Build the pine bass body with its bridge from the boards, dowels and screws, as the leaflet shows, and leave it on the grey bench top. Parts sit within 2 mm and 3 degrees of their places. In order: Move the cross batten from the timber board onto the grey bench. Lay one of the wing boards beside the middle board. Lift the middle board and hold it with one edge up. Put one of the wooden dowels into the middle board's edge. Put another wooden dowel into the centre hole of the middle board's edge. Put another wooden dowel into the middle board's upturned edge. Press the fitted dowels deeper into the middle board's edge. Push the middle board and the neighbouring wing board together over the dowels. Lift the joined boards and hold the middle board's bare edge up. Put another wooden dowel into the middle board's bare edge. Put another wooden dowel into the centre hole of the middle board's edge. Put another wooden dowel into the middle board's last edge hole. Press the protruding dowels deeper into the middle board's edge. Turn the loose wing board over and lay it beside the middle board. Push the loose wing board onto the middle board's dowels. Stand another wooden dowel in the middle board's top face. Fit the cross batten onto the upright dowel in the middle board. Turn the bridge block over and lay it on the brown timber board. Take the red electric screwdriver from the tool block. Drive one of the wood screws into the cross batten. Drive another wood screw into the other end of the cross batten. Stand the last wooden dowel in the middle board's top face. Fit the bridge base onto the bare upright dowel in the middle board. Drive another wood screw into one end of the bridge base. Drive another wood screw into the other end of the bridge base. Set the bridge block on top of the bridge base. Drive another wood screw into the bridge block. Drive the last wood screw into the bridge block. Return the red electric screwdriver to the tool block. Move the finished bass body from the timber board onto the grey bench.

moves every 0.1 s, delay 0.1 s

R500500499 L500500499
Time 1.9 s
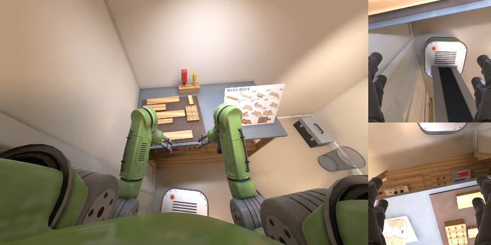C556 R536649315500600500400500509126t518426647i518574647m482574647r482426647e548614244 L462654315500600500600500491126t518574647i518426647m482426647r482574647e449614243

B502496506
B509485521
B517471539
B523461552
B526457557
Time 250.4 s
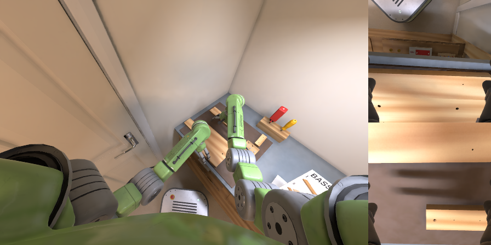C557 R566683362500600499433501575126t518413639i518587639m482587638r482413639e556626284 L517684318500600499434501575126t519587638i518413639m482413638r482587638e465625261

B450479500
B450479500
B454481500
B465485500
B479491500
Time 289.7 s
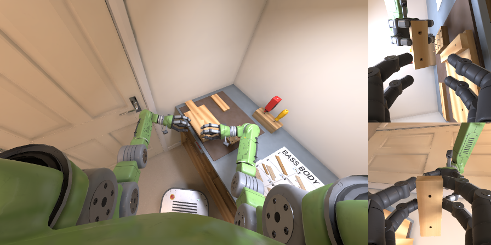C556 R525660339403521509479402502028t518478645i518522646m482522646r482478646e558633263 L503662353598515488485599504048t519532647i518469647m482468647r482531647e447622289

R480501494501500515500 L501497499497497489500
R486500496501501511500 L501498499498498492500
R492501497 L500498499499499496500
R497500498
hold
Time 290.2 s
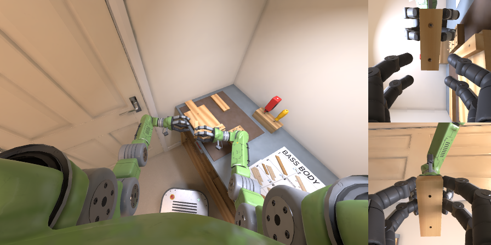C556 R517661337400500509500400500028t518478645i518522646m482522646r482478646e556636262 L503661353600500492500600500048t519532647i518469647m482468647r482531647e447623291

hold
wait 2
R501500499 L501500498
Rt500529485m500457475
L501499498
hold
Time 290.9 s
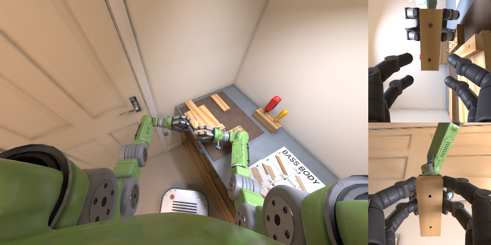C556 R517661337400501509499400500028t518478645i518522646m482522646r482478646e556636262 L503661353600500492500600500048t519532647i518469647m482468647r482531647e447623291

hold
hold
L504500498
L510500498e504497504
L515500498499501499500e506496504
L518499498
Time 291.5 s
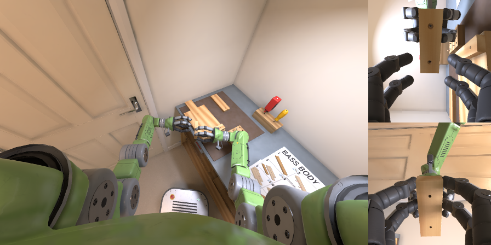C556 R517661337400501509499400500028t518478645i518522646m482522646r482478646e556636262 L506661353600500491500600500048t519532647i518469647m482468647r482531647e448624291

L517500497
L515499497
R500499498 L512499498
L508499498
L504499498
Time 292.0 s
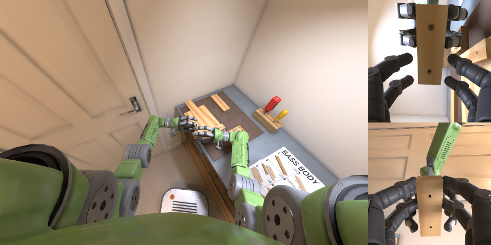C556 R517661337400501509499400500028t518478645i518522646m482522646r482478646e556636262 L514661352600499491501600499048t519532647i518469647m482468647r482531647e451624291

hold
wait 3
Lt499497500i500504500m500503500r500496500
Lt499491500i500509500m500509500r500491500
Lt500487500i500513500m500513500r500487500
Lt500496499i500506499m500505499r500495499
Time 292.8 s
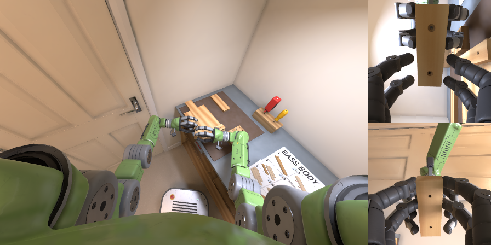C556 R517661337400501509499400500028t518478645i518522646m482522646r482478646e556636262 L515661352600499491501600499041t518529647i518472647m482471647r482528647e451624290

Lt500486495i500521492m500520493r500479492
Lt500475488i500537481m500535482r500464481
Lt500467483i500545473m500544474r500455473
Lm500543475
hold
Lt500469485r500457475
hold
Rt500522490i500466483m500465484r500534483
Rt500508497i500487496m500487496r500513496
Rt500499500i500500501m500500501r500500501
Rt500499500i500501500m500501500r500499500
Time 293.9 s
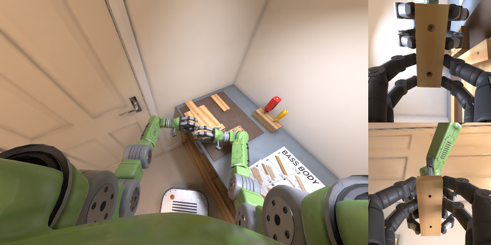C556 R517661337400501509499400500030t518477645i518523646m482523647r482477646e556636262 L515661352600499491501600499028t518522646i518478646m482478646r482522646e451624290

Rt500499500i500501500m500501500r500499500
Rt500499499i500501499m500501499r500499499
Rt500495500i500505499m500506499r500494499
Rt500491501i500509500m500510500r500491500
Rt500493501m500508500
Ri500505501
Rm500501500
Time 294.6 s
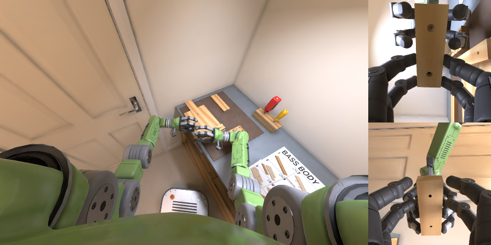C556 R517661337400501509499400500048t518468646i518532646m482533646r482468646e556636262 L515661352600499491501600499028t518522646i518478646m482478646r482522646e451624290

R502499499t500499500
R506500498
R512500498
R518499498
R526499497
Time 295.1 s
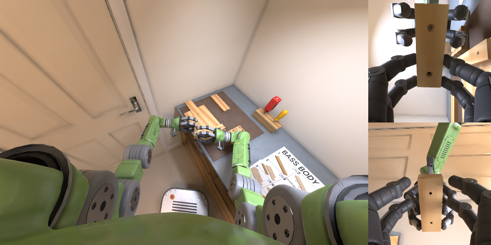C556 R520661337400501509499400500051t518467646i518534647m482534646r482467646e557635262 L515661352600499491501600499028t518522646i518478646m482478646r482522646e451624290

R531499496
R522499497
R508499498
hold
hold
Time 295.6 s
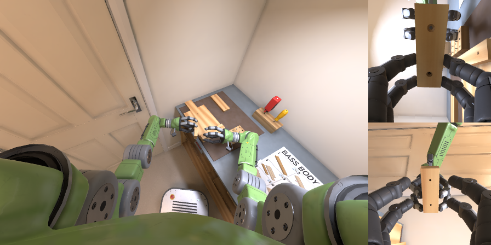C556 R531661336400501509499400500051t518467646i518534647m482534646r482467646e561634265 L515661352600499491501600499028t518522646i518478646m482478646r482522646e451624290

hold
hold
R505499501498502494500 L503499497500500506500
R512499503494504486500 L506498495501500512500
R520499507491507478500 L509497491502500518500
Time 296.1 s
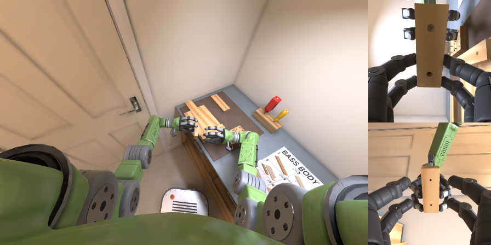C556 R531661336401504510496400502051t518467646i518534647m482534646r482467646e561634264 L515661352600502491498600499028t518522646i518478646m482478646r482522646e451624289

R525499510489509472500 L511496489502499523500
R527499511488509469500 L512496490502498525500
R528499509488509469500 L512497493501497524500
R530500505488509469500 L513498497501496524500
R533502500487510469500 L515499500501495524500
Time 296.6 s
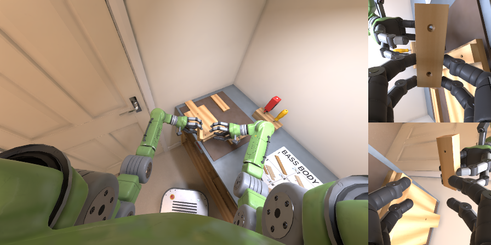C556 R545663342417553518451416524051t518467646i518534647m482534646r482467646e560631263 L521661348591541494459591501028t518522646i518478646m482478646r482522646e454621277

R538504495487510469500 L516500498501494524500
R542505492488509469500 L516500495500494524500
R546505493488508470500 L515500490500493524500
R548506496489508472500 L513502485499492524500
R545506500490508475500 L511503481498492524500
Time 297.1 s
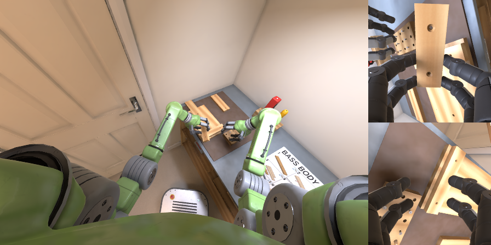C556 R568666340462592513423461550051t518467646i518534647m482534646r482467646e560627264 L529663347564577502424564494028t518522646i518478646m482478646r482522646e460615273

R540505502491506478500 L509503481498493524500
R531504502493504483500 L510504484497493524500
R522504501495503487500 L513505488496492523500
R511502500497502493500 L515506490495491523500
L517509489495490522500
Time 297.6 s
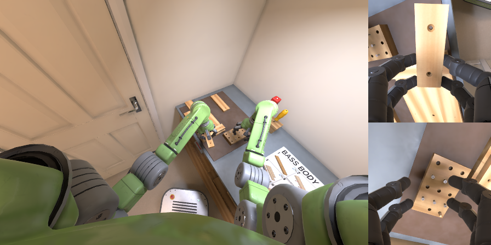C556 R588669341497600501421497562051t518467646i518534647m482534646r482467646e561626271 L534666338525597504405525480028t518522646i518478646m482478646r482522646e471608275

R499500499500500499500 L523515483496486515500
L527524478498482509500
L521531481499484504500
L513534488500490500500
L505531494
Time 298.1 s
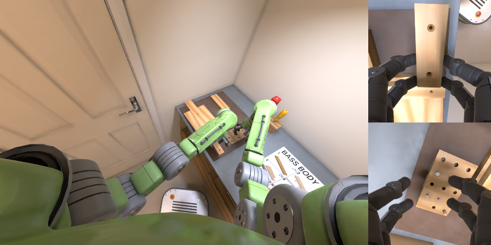C556 R589669341500600500422500562051t518467646i518534647m482534646r482467646e561626271 L545677330499600500411499455028t518522646i518478646m482478646r482522646e487604281

L500524498
R499499499 L498513500
hold
hold
hold
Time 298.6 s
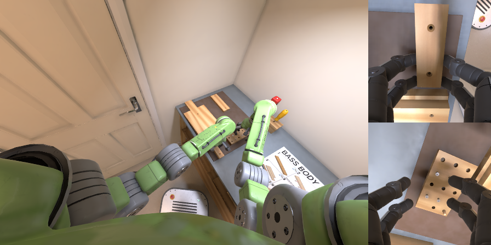C556 R589669341500600500422500562051t518467646i518534647m482534646r482467646e561626271 L547687329500600500412500452028t518522646i518478646m482478646r482522646e489608281

hold
Re500499501 Le499507500
R498499500 L498499500500499500500
hold
hold
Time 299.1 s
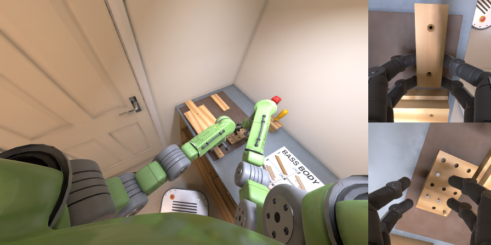C556 R589669341500600500422500562051t518467646i518534647m482534646r482467646e561625271 L546687329500600500413500451028t518522646i518478646m482478646r482522646e488609281

hold
L499503498500501500500t500472487i500542476m500540479r500460478
L499507498t500478491i500534483m500532486r500468485
L498510499500501499500t500482493i500529487m500526489r500473489
L499510500500501499500t500485495i500525490m500522492r500477492
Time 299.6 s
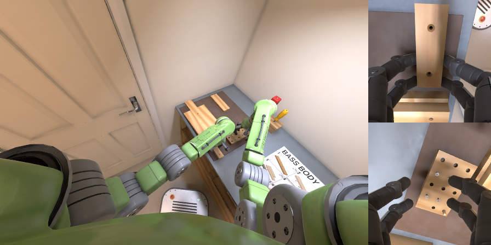C556 R589669341500600500422500562051t518467646i518534647m482534646r482467646e561625271 L546689329500600500412500452028t518522646i518478646m482478646r482522646e488610281

L499509499t500487496i500522491m500519493r500480493
L499506499t500489497i500520493m500517495r500482494
L499503499t500489497i500518494m500515496r500483495
Lt500490497i500516494m500514496r500484495
Lt500491497i500515494m500513496r500485495
Lr500486495
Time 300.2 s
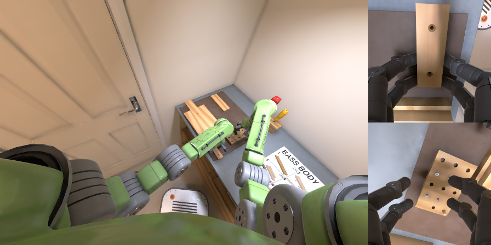C556 R589669341500600500422500562051t518467646i518534647m482534646r482467646e561625272 L546692329500600500412500453030t518523646i518478646m482477646r482523646e489611281

R499499499t500497500i500503500m500503500r500497500 Lt500493498i500511496m500509497r500489497
Rt500491500i500508500m500509500r500491500 Lt500498499i500504499m500503499r500496499
Rt500490500i500510500m500510500r500490500 Lt500501500i500500501m500499500r500501500
Lt500501500i500499500m500499500r500501500
Lt500502500i500499500m500498500r500502500
Lt500502500i500498500m500498500r500502500
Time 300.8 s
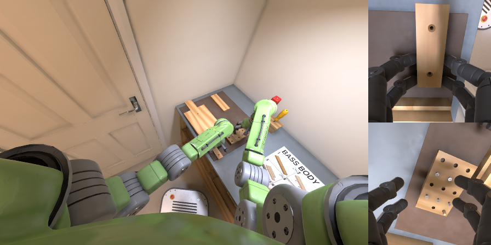C556 R589669341500600500422500562070t518457646i518543647m482543646r482457647e561625271 L546693329500600500412500453034t518525646i518476647m482475646r482525647e488611281

Lt500505500i500495500m500496500r500505500
Lt500504500i500495500m500496500r500505500
Lr500505500
hold
Lr500501500
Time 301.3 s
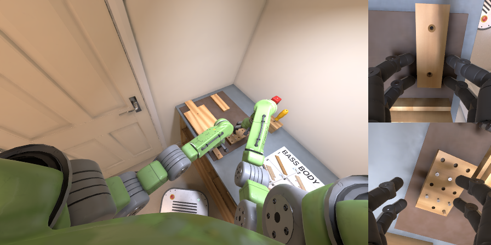C556 R589669341500600500422500562071t518456646i518544647m482544646r482457646e561625271 L546693329500600500412500453044t518530646i518471646m482471646r482530646e488611281

L499497499
L499494499r500499500
L499488499
L499481499
L499476499
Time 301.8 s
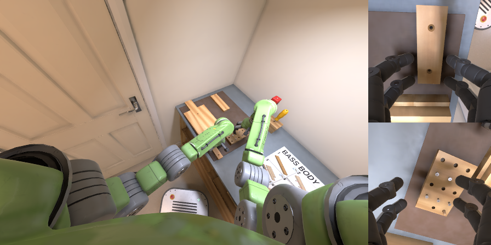C556 R589669341500600500422500562071t518456646i518544647m482544646r482457646e561625271 L546689329500600500412500452044t518530646i518470646m482470646r482530646e488610281

L498475499
L499478499
L499482500
L499486499
L499489499
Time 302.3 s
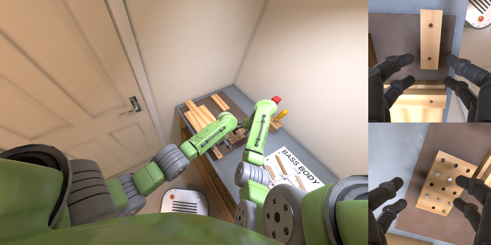C556 R589669341500600500422500562071t518456646i518544647m482544646r482457646e561625271 L546678329501600500412501453044t518530646i518470646m482470646r482530646e487606280

L498494499
hold
hold
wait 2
B506504500
B516510500
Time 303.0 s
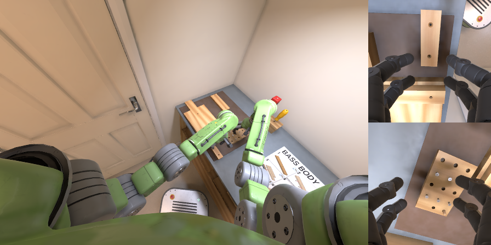C556 R589669341500600500422500562071t518456646i518544647m482544646r482457646e561625271 L546676329500600500412500453044t518530646i518470646m482470646r482530646e487605280

B527518500
B536524500
B543529500
B548532500
B549533500
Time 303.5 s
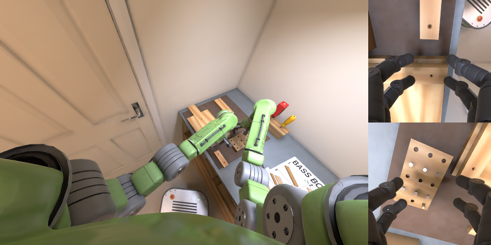C556 R588669342500600500422499562071t518456646i518544647m482544646r482457646e560625273 L545676330500600500412500452044t518530646i518470646m482470646r482530646e486605281

B547531499
B543529499
B536524500
B527518500
L500498497 B517511500
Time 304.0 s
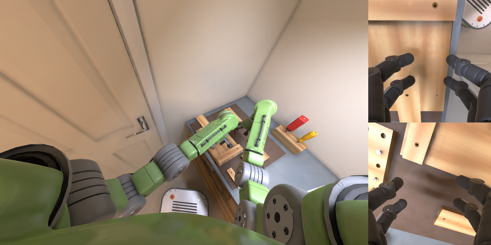C556 R589669340500600500422500562071t518456646i518544647m482544646r482457646e561625270 L547676328500600499412500453044t518530646i518470646m482470646r482530646e487605278

hold
hold
hold
hold
hold
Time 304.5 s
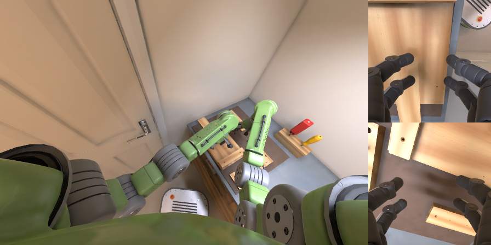C556 R589669341500600500422499562071t518456646i518544647m482544646r482457646e561625271 L546676329500600500412500453044t518530646i518470646m482470646r482530646e487605280

L497501503500500500500
hold
hold
hold
R512496499501506499500
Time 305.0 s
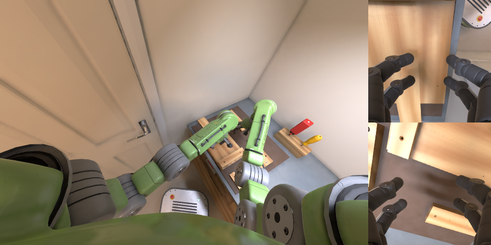C556 R589669341500600500422500562071t518456646i518544647m482544646r482457646e561625271 L546676329500600500412500453044t518530646i518470646m482470646r482530646e487605279

R525493502502514497500
R537490506503521495500
R545488508503525494500
R550486508503527493500
R551486507503528493500
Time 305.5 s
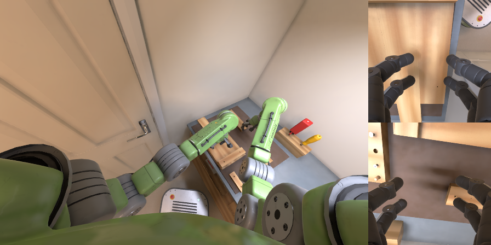C556 R604665344506600503442501581071t518456646i518544647m482544646r482457646e566623276 L546676329500600500412500453044t518530646i518470646m482470646r482530646e487605280

R551486506504528492500
R551486506504528492500
R551485507504528492500
R550485508504527492500
R545487507504525493500
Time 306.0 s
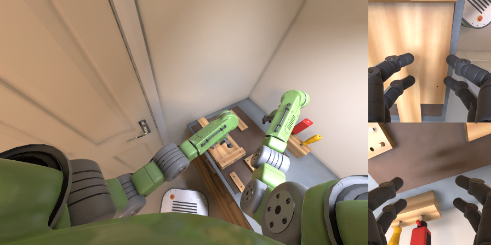C556 R632659348519598502490500600071t518456646i518544647m482544646r482457646e578614285 L546676329500600500412500453044t518530646i518470646m482470646r482530646e487605280

R539489506503522494500
R530491504503517495500
R521492503502512496500
R510495501502507497500
R502497500
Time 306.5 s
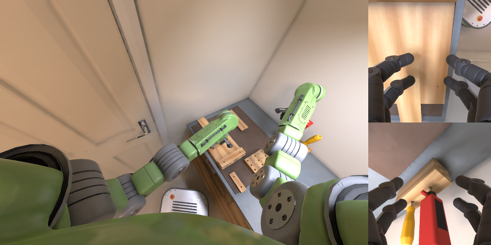C556 R652654351527596497526496596071t518456646i518544647m482544646r482457646e588604292 L546676329500600500412500453044t518530646i518470646m482470646r482530646e486605279

hold
hold
hold
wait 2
R498499499
hold
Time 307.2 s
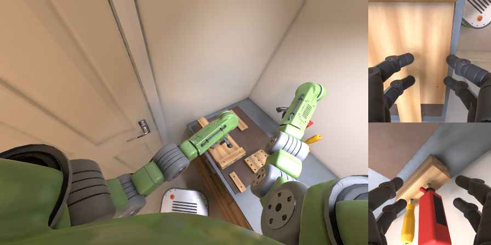C556 R653654352528596498528494596072t518456646i518544647m482544646r482457646e588604292 L546676329500600500412500453044t518530646i518470646m482470646r482530646e486605280

hold
hold
R505501498t500505500i500495500m500495500r500505500
R511503496
R518505494t500505500i500495500m500495500r500505500
R523506493500500500500t500504500i500494500m500494500r500506500
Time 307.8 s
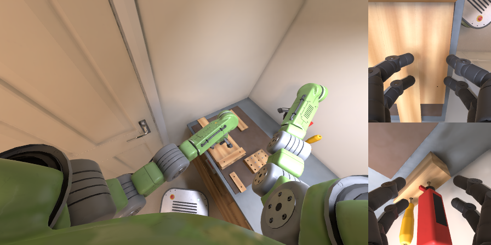C556 R656655351528596498528494596064t518460646i518540647m482540646r482460646e590604292 L546676329500600500412500453044t518530646i518470646m482470646r482530646e487605280

R524507492t500511499i500485498m500484498r500516498
R523507492t500500501i500499500m500499500r500500501
R519509493i500503500m500504500r500496500
R514511495i500507501m500508501r500492501
R508512496t500498500m500505501
